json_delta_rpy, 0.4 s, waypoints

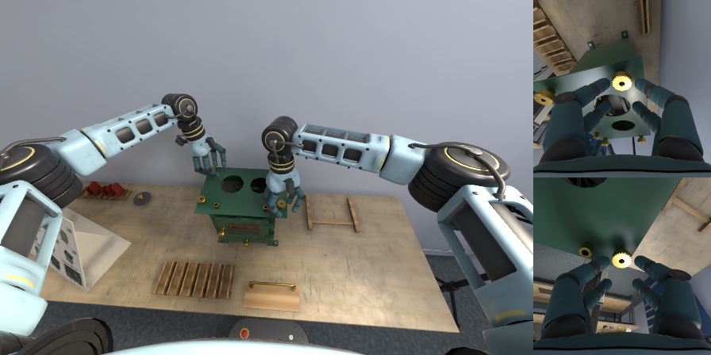R 423 -28 306, -24 -11 -97, 40 -91 0, 31, tips 18 -24 131, 19 24 131, -19 23 131, -19 -23 131. L 560 204 306, -7 -24 -97, 96 -27 0, 31, tips 19 24 131, 19 -23 131, -19 -23 131, -19 23 131. Base. Camera 133 6 783, 64 4 -77, 6 -100 0

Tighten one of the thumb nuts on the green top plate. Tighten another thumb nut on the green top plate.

{"right": {"position": {"x": 13.1, "y": -10.6, "z": -0.4}, "rotation": {"roll": 0.0, "pitch": 0.1, "yaw": 57.5}, "thumb": {"thumb_x": 0.0, "thumb_y": 0.2, "thumb_z": 0.0}, "index": {"index_x": 0.0, "index_y": 0.6, "index_z": 0.0}, "middle": {"middle_x": 0.0, "middle_y": -0.2, "middle_z": -0.3}, "ring": {"ring_x": 0.0, "ring_y": -0.1, "ring_z": 0.2}}, "left": {"position": {"x": 16.3, "y": 3.7, "z": 0.1}, "rotation": {"roll": -0.3, "pitch": 0.1, "yaw": 57.9}, "thumb": {"thumb_x": 0.0, "thumb_y": -0.1, "thumb_z": 0.0}, "index": {"index_x": 0.0, "index_y": -0.3, "index_z": -0.1}, "middle": {"middle_x": 0.0, "middle_y": -0.1, "middle_z": 0.0}, "ring": {"ring_x": 0.0, "ring_y": 0.3, "ring_z": 0.1}}}
